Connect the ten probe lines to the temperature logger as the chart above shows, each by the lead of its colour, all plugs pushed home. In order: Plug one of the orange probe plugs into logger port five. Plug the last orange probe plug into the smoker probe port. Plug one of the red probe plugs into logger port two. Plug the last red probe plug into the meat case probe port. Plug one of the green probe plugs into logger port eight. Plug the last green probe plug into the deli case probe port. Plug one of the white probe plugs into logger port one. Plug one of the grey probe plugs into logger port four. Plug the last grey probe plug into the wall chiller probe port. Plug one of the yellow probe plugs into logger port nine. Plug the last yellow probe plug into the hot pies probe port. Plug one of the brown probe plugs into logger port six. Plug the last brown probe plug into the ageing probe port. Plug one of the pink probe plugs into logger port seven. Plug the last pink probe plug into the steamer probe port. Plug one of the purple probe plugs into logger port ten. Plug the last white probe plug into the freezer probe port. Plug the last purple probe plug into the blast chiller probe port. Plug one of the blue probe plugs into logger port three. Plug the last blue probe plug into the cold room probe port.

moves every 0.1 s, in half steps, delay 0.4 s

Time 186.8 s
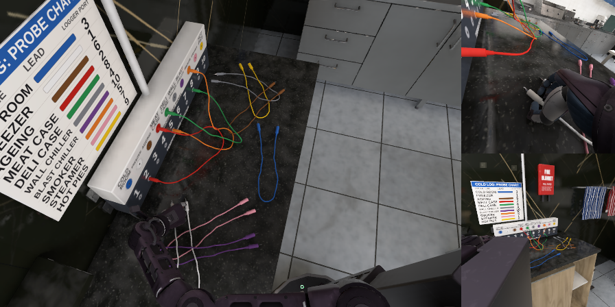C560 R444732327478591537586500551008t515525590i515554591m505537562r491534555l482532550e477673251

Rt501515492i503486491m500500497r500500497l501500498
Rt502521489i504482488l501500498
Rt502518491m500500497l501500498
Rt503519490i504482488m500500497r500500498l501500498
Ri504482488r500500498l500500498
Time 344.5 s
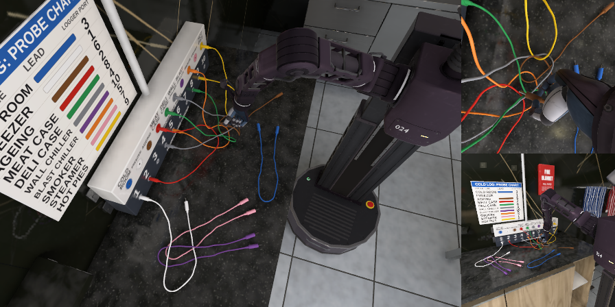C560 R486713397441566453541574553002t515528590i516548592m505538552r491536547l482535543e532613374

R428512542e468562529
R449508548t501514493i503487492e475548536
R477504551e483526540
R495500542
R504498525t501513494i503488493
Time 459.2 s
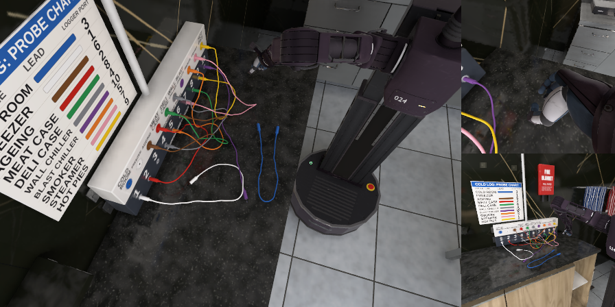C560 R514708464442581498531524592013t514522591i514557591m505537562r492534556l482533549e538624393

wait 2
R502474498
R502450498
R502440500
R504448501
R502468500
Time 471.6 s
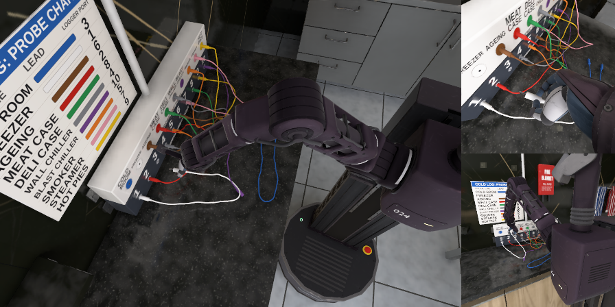C560 R454688341453584472523542588001t514529590i515547592m506538553r491536547l482535543e522597323

R479510506
Rt502511494i502490494
Rt502507497i501494497
hold
hold
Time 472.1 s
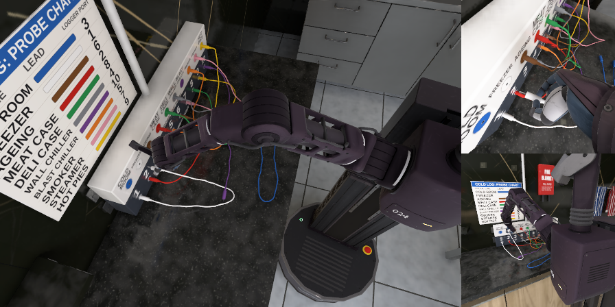C560 R438692345452583473527544586001t514529590i515547592m506538553r491536547l482535543e512609329

hold
hold
hold
R498498502500504500500
R491498503500508502500
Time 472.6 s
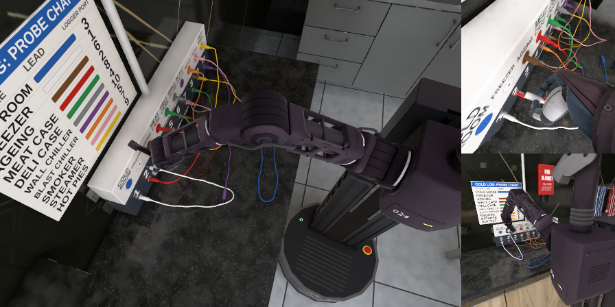C560 R438692345451583473527544586002t515528591i515547592m506538553r491536547l482535543e511610329

R487498504500510502500
R487498504502508502500
R493498503502506502500
hold
hold
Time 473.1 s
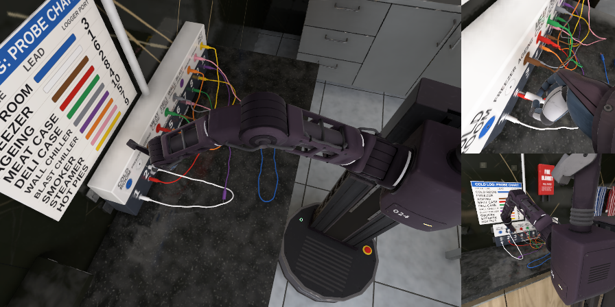C560 R436692345450582475529544585002t515528591i515547592m506538553r491536547l482535543e511611329

hold
hold
R500500500498496498500
R498500502499494496500
R495500503
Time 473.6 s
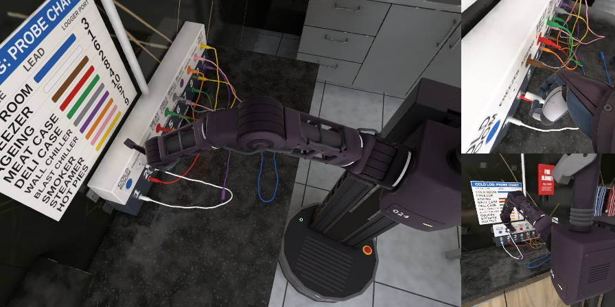C560 R435692346448582477532544584002t515528591i515547592m506538553r491536547l482535543e510613328

R493498503
R493498503
R493498503
R494500501
R496500501
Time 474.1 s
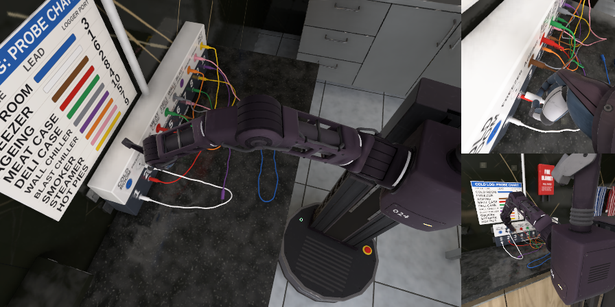C560 R434692346450583475530544585002t515528591i515547592m506538553r491536547l482535543e509614330

hold
R500498500
Rt502509496i502492496
Rt502508496
Rt502510495i502491495
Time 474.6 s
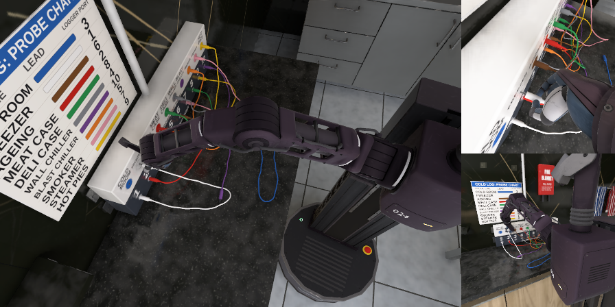C560 R432692347450583475531544585002t514528591i515547592m506538553r491536547l482535543e508616331

Rt502511495i501489494
Rt502512494i500488493
Rt503514493i501487492
Rt503515492i502486491
Rt504520488i504482487
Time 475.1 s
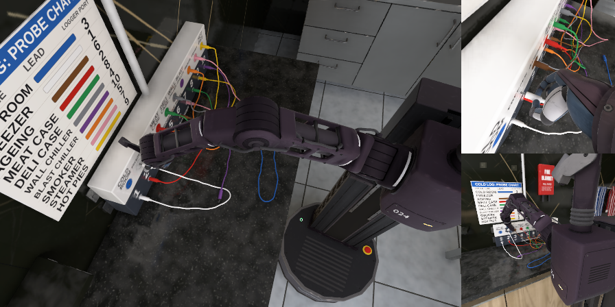C560 R432692347450583475531544585001t515529590i518547592m506538553r491536547l482535543e508616331

hold
R500498500502502502500t504521486i504481485
R496498499503506509500t504518489i504484489
R490498500503510509500
R486498502503508507500t504519488i504482487
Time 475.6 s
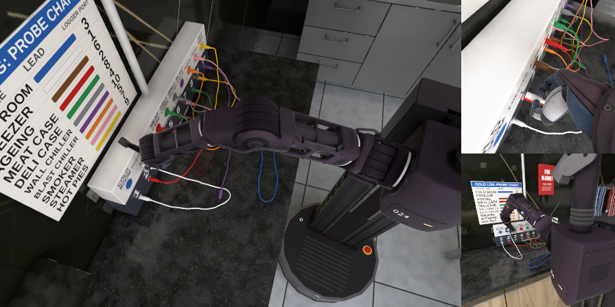C560 R432692347450583475530544585001t514529590i516547592m506538553r491536547l482535543e508616331

R483498503502506502500t505521486i505481485
R485496504500504500500
R483498503
R481500503
R483500503
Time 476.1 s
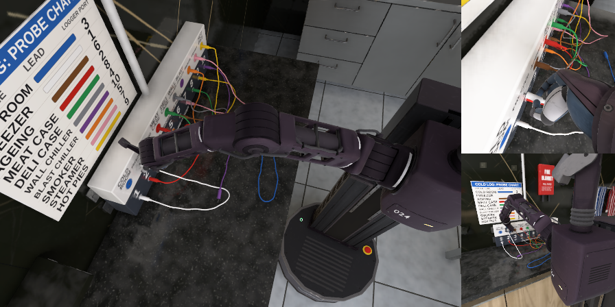C560 R430692347445581480533543584001t513529590i515547592m506538553r491536547l482535543e507617328

hold
R490498500t505520487
hold
hold
hold
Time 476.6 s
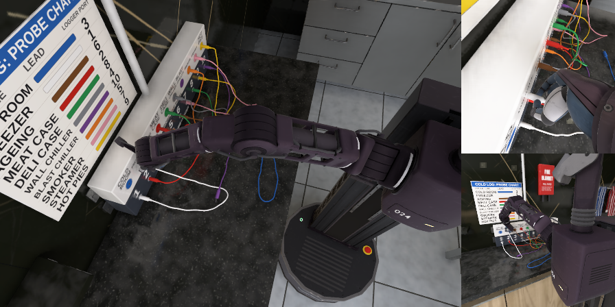C560 R428692348445581480535543583001t513530590i515547592m506538553r491536547l482535543e506620329

R494500499t503511495i502489494
R498500498t501500500i500499500
R500500498t500498500i499502500
R503500496t500496500i498503500
Rt500491501i498509499m500499502r500500501l500500501
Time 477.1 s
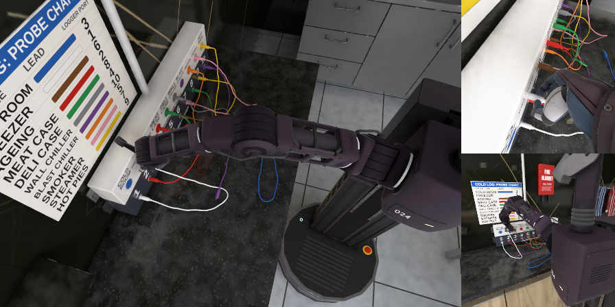C560 R428692348445581480535543583000t512530590i515547592m506538553r491536547l482535543e506620329

R507496497t501491501i499510499m500500505r501497503l500498504
R518480503t502496500i499506499m500500505r500498505l500499503
R532466505t502500500i500501500m500500505r500499503l501498503
R553454497t501502500m500499504r500500502l501499504
R573450488m500499504r500501503
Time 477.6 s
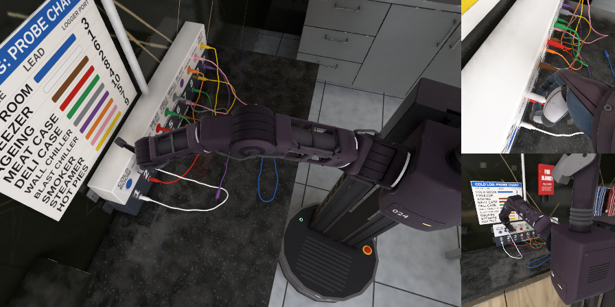C560 R428692347445581480534543583011t512523590i515554592m506537554r491536547l482535543e506619329

R585454478
R582466471r500500502e554438479
R568476471l500500501
R553484477r500500501
R531492487r500500501
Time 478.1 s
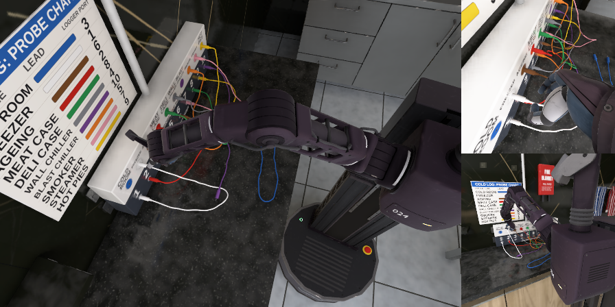C560 R440683347445581480534544583013t514521591i514557591m506537561r492534553l482532549e514607327

R513496494
hold
hold
hold
R504500499
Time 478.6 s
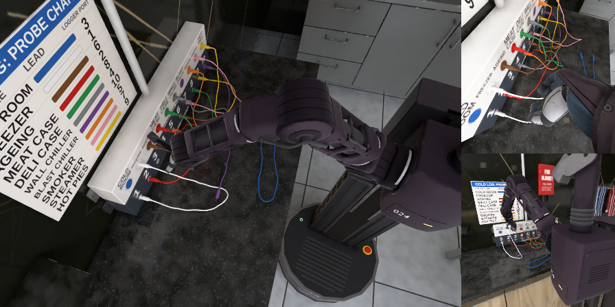C560 R453678341445581480534544583013t514522591i514557591m506537562r492534555l482532550e525595321

hold
hold
hold
R521516506500496500500
R541530511502490500500
R543530511504478499500
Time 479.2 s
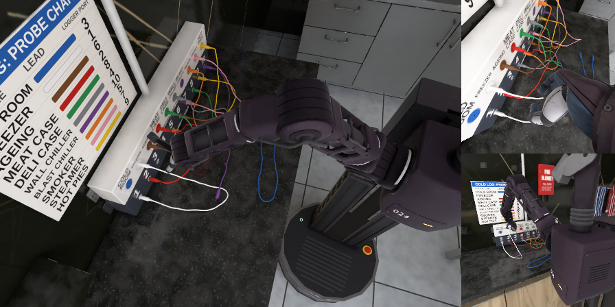C560 R453678341445581480534544583013t514522591i514557591m506537562r492534555l482532550e525595321

R531522507507468497500
R523518506509462497500
R521516508508460499500
R521516506508460499500
R521516506508462499500
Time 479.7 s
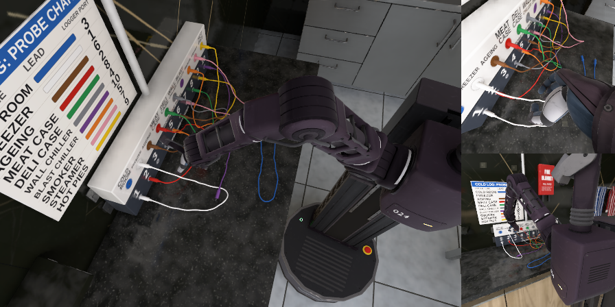C560 R459683343448582476525542587013t514522591i514557591m506537562r492534555l482532550e526594321

R521516506510462500500
R521516506510460502500
R521516506508462501500
R521516506508462501500
R521516508508460501500
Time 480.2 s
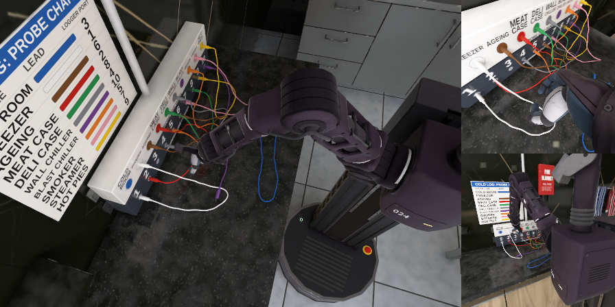C560 R464688345459585466494535594013t514522591i514557591m506537562r492534555l482532550e527593324

R521516506508460503500
R521516506508462503500
R521516506507462505500
R521516506507462505500
R521516506507460505500
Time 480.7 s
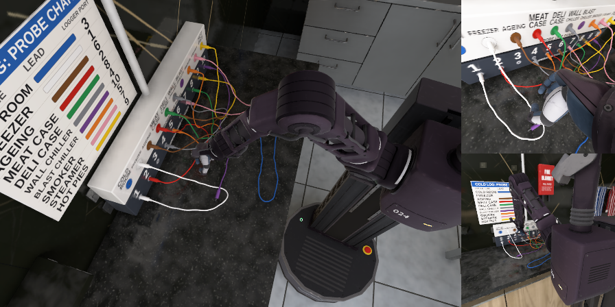C560 R470692346471587460461528588013t514522591i514557591m506537562r492534555l482532550e526594324

R521516506507460505500
R521516506505462507500
R521518506505462507500
R521518506505460507500
R522516504505460507500
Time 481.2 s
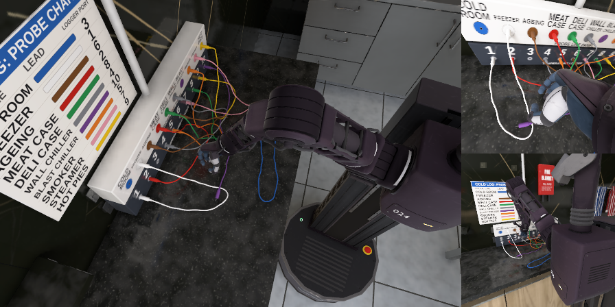C560 R475697348482589457432520571013t514522591i514557591m506537562r492534555l482532550e522598322

R521516506505462507500
R521516506503462509500
R521516506503460509500
R520516503503460509500e483522540
R520518503503460509500
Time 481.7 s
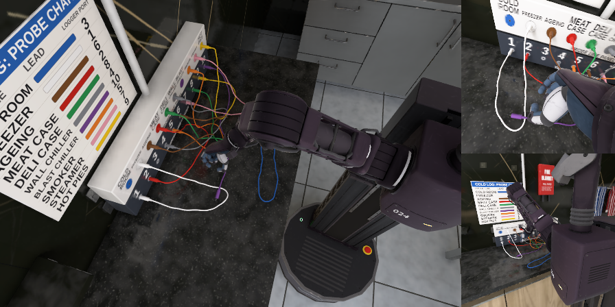C560 R480701349491590457411513544013t514522591i514557591m506537562r492534555l482532550e516604325

R522518504501460508500
R522518504501462508500
R524520504501466508500
R526526504499470506500
R525534506499482504500
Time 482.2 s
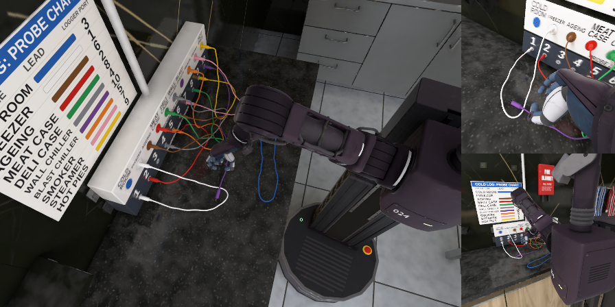C560 R485706351500591458401505511013t514522591i514557591m506537562r492534555l482532550e511610333

R523540506
R516528503500498500500
hold
hold
hold
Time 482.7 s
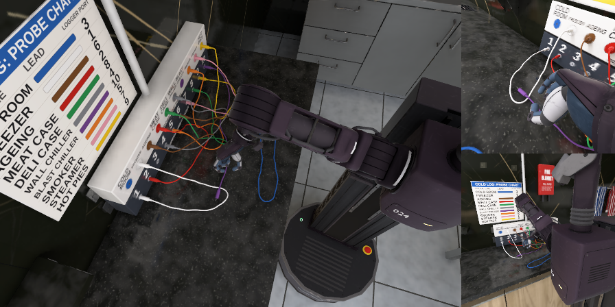C560 R491713353505591458401500487013t514522591i514557591m506537562r492534555l482532550e508618341

hold
R485504481500508498500
R468506464501516496500
R459510452501526494500
R461514453501532494500
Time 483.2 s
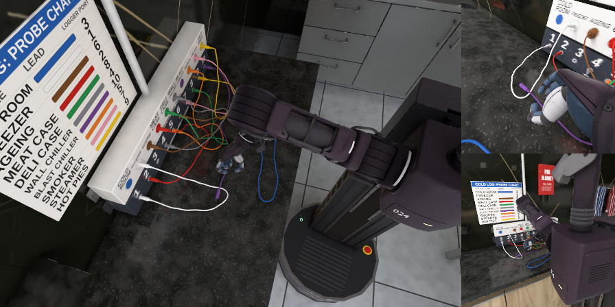C560 R493715353506591458401500486013t514522591i514557591m506537562r492534555l482532550e507621344

R468522460501532494500e500498488
R475530469501528496500
R487538482500518498500
R497540493
R502526498500502500500
